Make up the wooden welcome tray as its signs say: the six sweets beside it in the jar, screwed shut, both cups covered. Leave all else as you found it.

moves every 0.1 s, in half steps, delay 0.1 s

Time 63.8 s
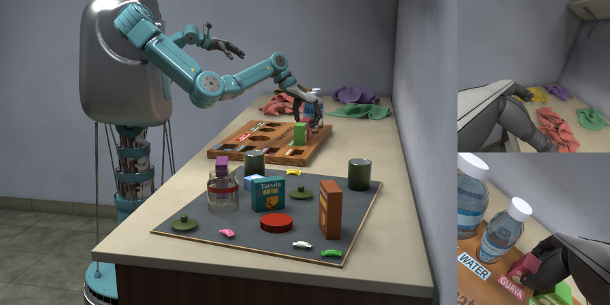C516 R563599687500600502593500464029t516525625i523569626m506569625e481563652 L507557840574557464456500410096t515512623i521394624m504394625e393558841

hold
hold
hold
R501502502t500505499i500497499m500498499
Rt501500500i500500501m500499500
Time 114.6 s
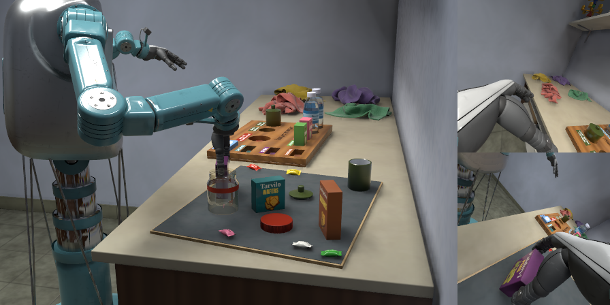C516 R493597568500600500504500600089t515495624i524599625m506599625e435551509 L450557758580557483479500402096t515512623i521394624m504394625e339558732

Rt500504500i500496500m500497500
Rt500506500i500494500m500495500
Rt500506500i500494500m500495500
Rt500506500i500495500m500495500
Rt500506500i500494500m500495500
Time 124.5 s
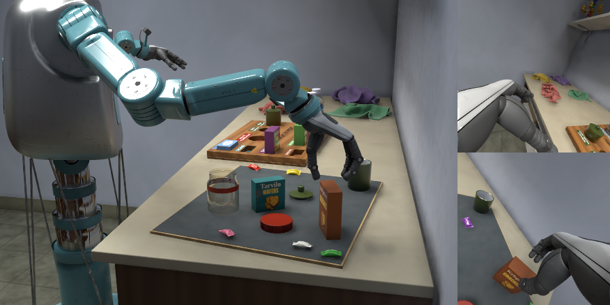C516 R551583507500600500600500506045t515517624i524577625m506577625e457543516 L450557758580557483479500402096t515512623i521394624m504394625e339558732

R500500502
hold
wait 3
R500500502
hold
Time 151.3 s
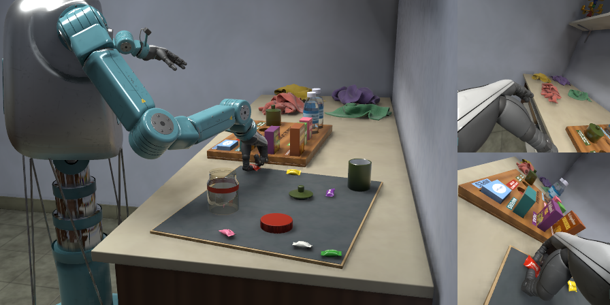C516 R516617617500600500566500575009t517529607i518561608m506544574e455569542 L450557758580557483479500402096t515512623i521394624m504394625e339558732

hold
R500496500t500504499i500496499m500500497
R500486500m500500497
R502476500i501496499m500500497
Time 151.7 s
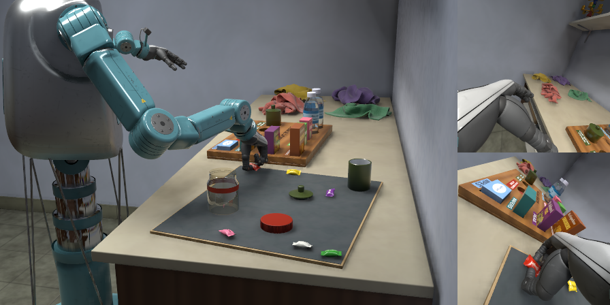C516 R516617617499600500566500575007t518530606i518561607m506544571e456569542 L450557758580557483479500402096t515512623i521394624m504394625e339558732

R500472500m500500497
R500478500
Rm500500497
hold
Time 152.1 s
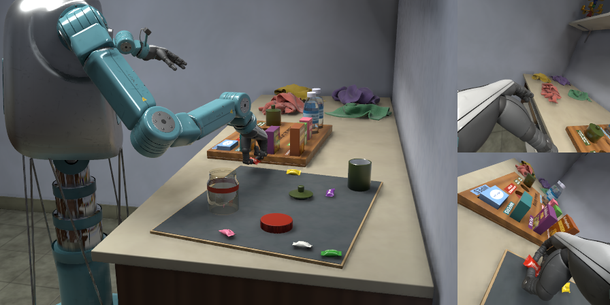C516 R516612617500600500566500575006t518531607i518561608m506544567e457568542 L450557758580557483479500402096t515512623i521394624m504394625e339558732

R500500500m500500497
hold
R499496492500502500500
R495492481500506500500m500501499
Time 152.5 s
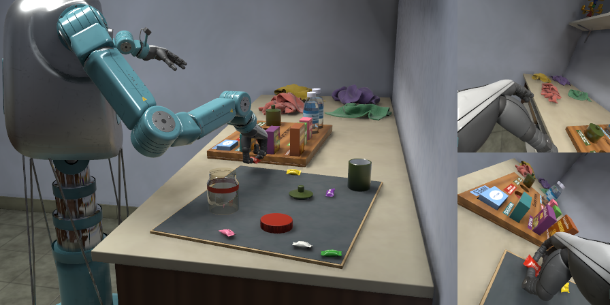C516 R516611617499600500566500575006t518531607i519561608m506544564e457568542 L450557758580557483479500402096t515512623i521394624m504394625e339558732

R489486461500510500500
R484480442500516500500
R481474428500522500500
R478470423500526500500
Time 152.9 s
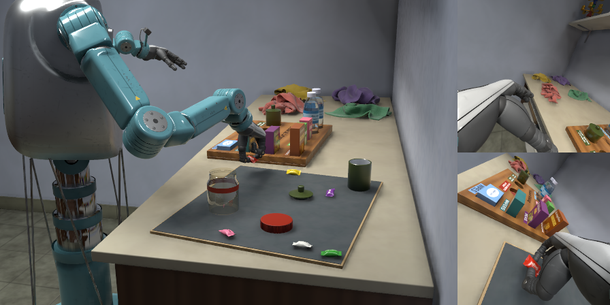C516 R514608607500600500573500569007t518531607i519561608m506545563e453567535 L450557758580557483479500402096t515512623i521394624m504394625e339558732

R478470421500530500500
R478470421498532500500
R478472421498532500500
R477472419500530500500
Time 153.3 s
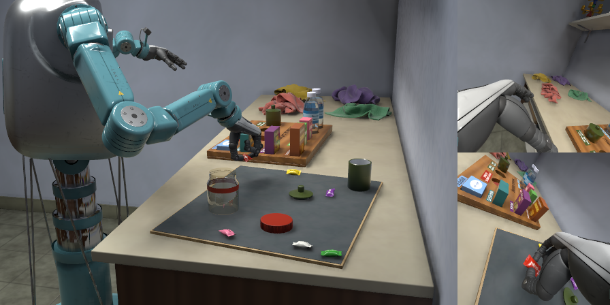C516 R509601590500600500586500551007t518531607i519561608m506545563e445561521 L450557758580557483479500402096t515512623i521394624m504394625e339558732

R477470417500528500500
R477468415500528502500
R476468411498522502500e455430441
R476466411498512500500e437450454
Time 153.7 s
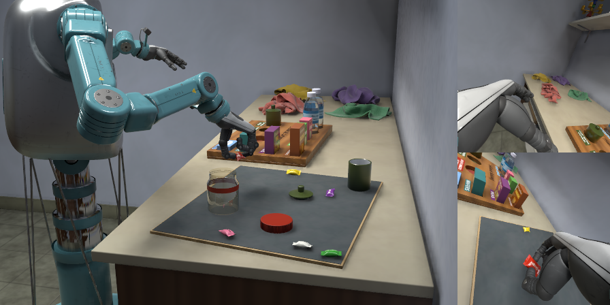C516 R504595572500600501595500532007t518531607i519561608m506545563e436551508 L450557758580557483479500402096t515512623i521394624m504394625e339558732

R474466409500506500500e417474468
R473466403e409490482
R475472405
R478482410
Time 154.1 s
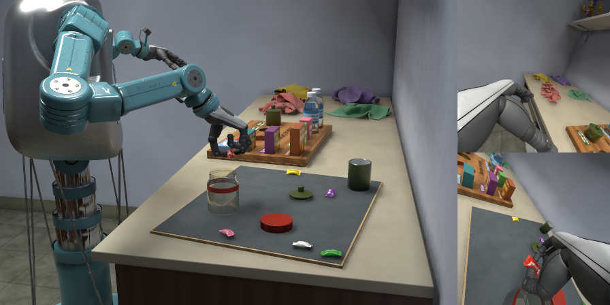C516 R498588553500600501596500528007t518531607i519561608m506545563e420543501 L450557758580557483479500402096t515512623i521394624m504394625e339558732

R481498428
R488514455
R494518479498500500500
R499512492
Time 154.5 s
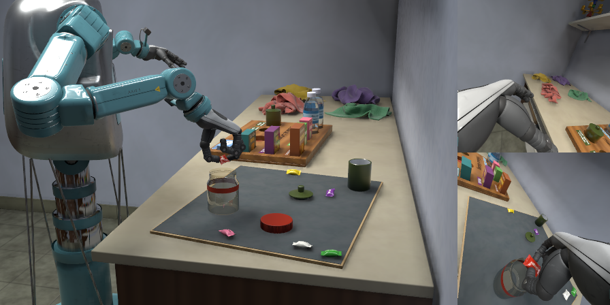C516 R495588540500600501596500528007t518531607i519561608m506545563e407545501 L450557758580557483479500402096t515512623i521394624m504394625e339558732

hold
hold
hold
R500506500
R498514500
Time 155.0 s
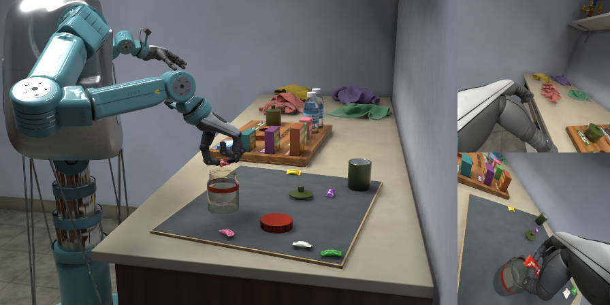C516 R495589540500600500596500528007t518531607i519561608m506545563e407545502 L450557758580557483479500402096t515512623i521394624m504394625e339558732

R498518500
R500516500t500502499i500497499
R500510500t500501500i500499500
Rt500499500i500501500
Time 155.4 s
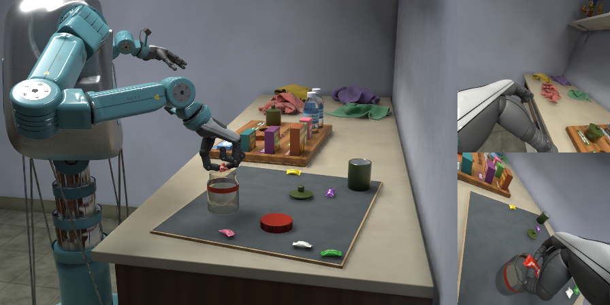C516 R495592540500600500596500528007t518531607i518561608m506545563e406546502 L450557758580557483479500402096t515512623i521394624m504394625e339558732

Rt500498500
Rt500498500i500502499
Rt500497500
Rt499495499i499506500m500500502
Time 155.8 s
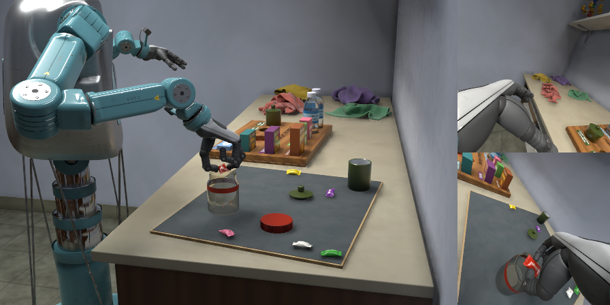C516 R495593540500600500596500528010t518529607i518563607m506545563e406546502 L450557758580557483479500402096t515512623i521394624m504394625e339558732

Rt499494500i499508500m500499505
Rt499496499i499506500m500500506
Rt500498500m500500506
R500498500m500500506
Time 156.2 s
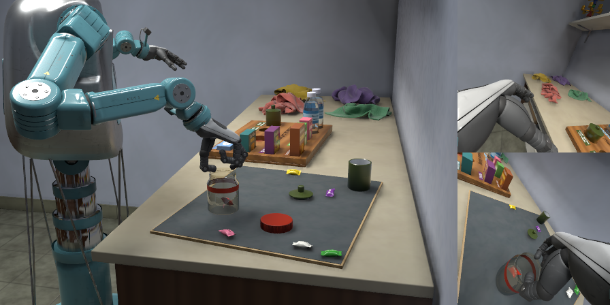C516 R495593540500600500596500528020t517523606i517571607m506544569e406546502 L450557758580557483479500402096t515512623i521394624m504394625e339558732

R502486500500502500500
R509474503500506500500t500499500i500502500
R528472507500512500500
R549480514500518500500
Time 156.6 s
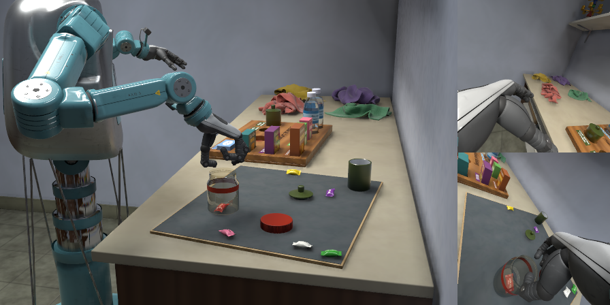C516 R496589540500600500597500525021t517522606i517572607m506544573e407545502 L450556758580557483479500402096t515512623i521394624m504394625e339558732

R567496521500526500500m500500501
R575510523500530500500e595476497
R577516523500532500500e598472503
R575520521500534500500e594486516
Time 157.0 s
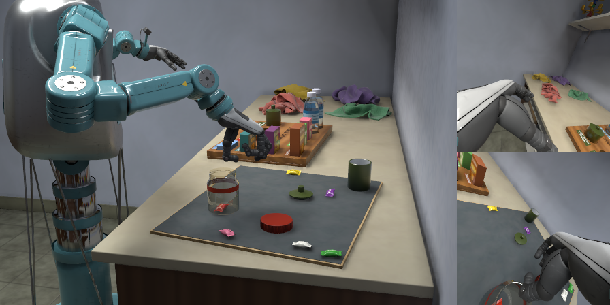C516 R510589544499600500600501507022t517522606i517573607m506544574e423543501 L450556758580557483479500402096t515512623i521394624m504394625e339558732

R570522518500536498500e579518531
R568520518500536498500e563550548
R567520521500534498500
R569520524500534498500
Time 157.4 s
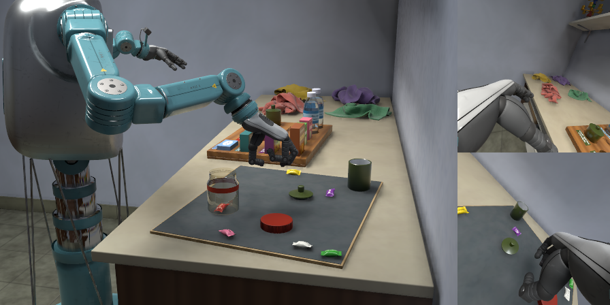C516 R525593548499600500598501481022t517522606i517573607m506544574e440545507 L450556758580557483479500402096t515512623i521394624m504394625e339558732

R571522524500534500500
R571522524500534500500
R573522521500534498500
R575524523500534498500
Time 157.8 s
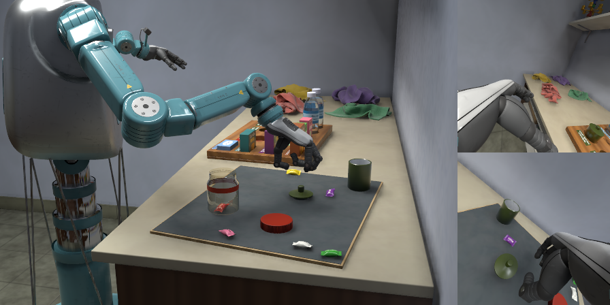C516 R540598553499600500590501457022t517522606i517573607m506544574e454557524 L450557758580557483479500402096t515512623i521394624m504394625e339558732

R575526523500530498500
R571530522500526498500
R553528515500520498500
R532526508500512498500
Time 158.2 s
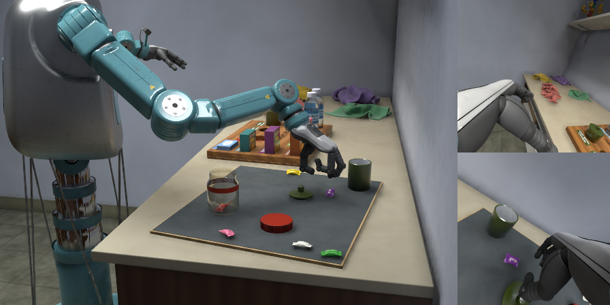C516 R555604557499600500579501439022t517522606i517573607m506544574e467559542 L450557758580557483479500402096t515512623i521394624m504394625e339558732

R515516503500506498500
R504508501
hold
hold
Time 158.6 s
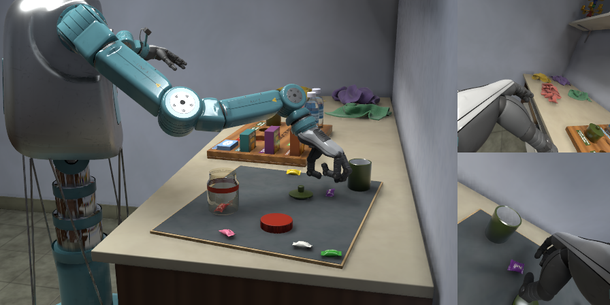C516 R558606558500600500576500435022t517522606i517573607m506544574e470558549 L450557758580557483479500402096t515512623i521394624m504394625e339558732

hold
hold
R500500498
hold
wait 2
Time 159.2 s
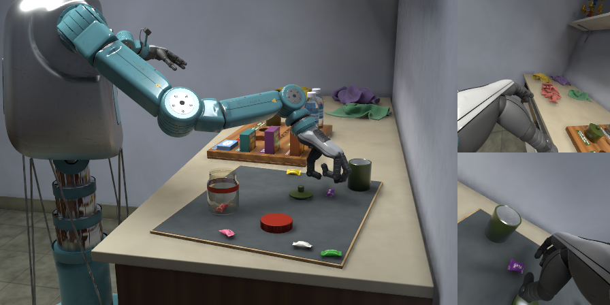C516 R558607558500600500576500435022t517522606i517573607m506544574e470558548 L450557758580557483479500402096t515512623i521394624m504394625e339558732

R505512505
R510526512
R513538516
R510542512
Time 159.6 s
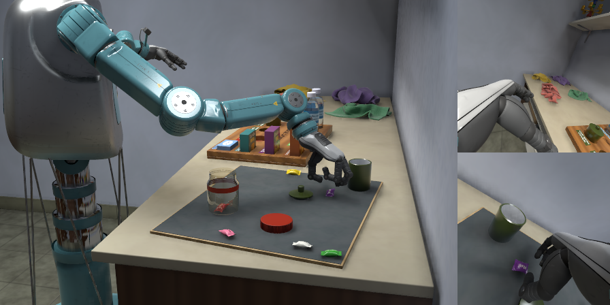C516 R559610560500600500576500435022t517522606i517573607m506544574e471558551 L450557758580557483479500402096t515512623i521394624m504394625e339558732

R507536507
R503524504
R500512500
hold
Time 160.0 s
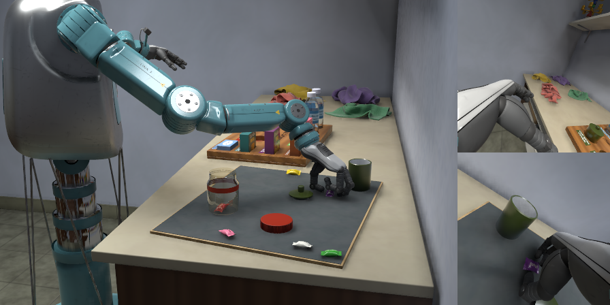C516 R561617561500600500576500435022t517522606i517573607m506544574e472559555 L450557758580557483479500402096t515512623i521394624m504394625e339558732

hold
Rt500503500i500497500
Rt500505500i500495500
hold
Ri500495500
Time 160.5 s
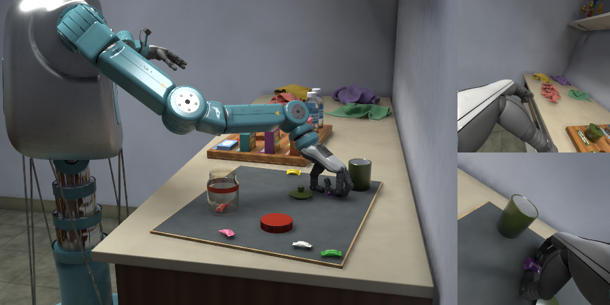C516 R561617561500600500576500435018t517524606i517570607m506544574e472559555 L450557758580557483479500402096t515512623i521394624m504394625e339558732

Ri500495500
Rt500501500i500495500
Rt501502500i501495500
Rt501503500i501495500
